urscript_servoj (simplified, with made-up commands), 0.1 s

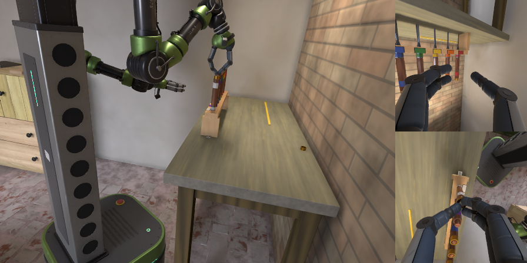R joints -2 -4 136 -26 -103 -148, 409 -252 1034, -6 3 -100, -73 68 7, 0, tips 0 -8 144, 12 8 145, -12 7 145. L joints -43 -19 92 -92 -59 7, 482 43 900, 90 -38 -19, 40 92 4, 35, tips 0 27 146, 12 -26 146, -12 -25 147. Torso joints 698. Base. Camera -362 -863 1181, 68 61 -39, 69 -72 8
right: servoj([-0.0371, -0.0780, 2.3709, -0.4589, -1.8009, -2.5780])
right: rq_move(255)
right: set_thumb([0.000, -0.008, 0.144])
right: set_index([0.012, 0.008, 0.145])
right: set_middle([-0.012, 0.007, 0.145])
left: servoj([-0.7452, -0.3274, 1.6088, -1.6057, -1.0383, 0.1150])
left: rq_move(184)
left: set_thumb([0.000, 0.027, 0.146])
left: set_index([0.012, -0.026, 0.146])
left: set_middle([-0.012, -0.025, 0.147])
set_torso([0.698])
set_base([0.000, 0.000, 0.0000])

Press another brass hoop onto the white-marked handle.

right: servoj([-0.0348, -0.0959, 2.3520, -0.4540, -1.7674, -2.5631])
right: rq_move(246)
right: set_thumb([0.000, -0.012, 0.146])
right: set_index([0.012, 0.010, 0.147])
right: set_middle([-0.012, 0.010, 0.147])
left: rq_move(183)
left: set_index([0.012, -0.025, 0.147])
left: set_middle([-0.012, -0.025, 0.146])
set_base([0.000, 0.000, 0.0001])
